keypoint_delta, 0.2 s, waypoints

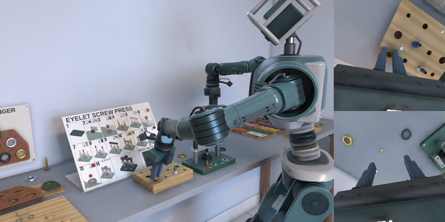R 231 345 1530, 1 100 0, 10 0 -99, 67. L -57 482 1045, -26 94 20, 59 -1 80, 15. Base. Camera 540, -1 22 98, 100 3 0

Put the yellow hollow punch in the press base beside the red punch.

R500500500 L508472506492500490509500514 B500500500
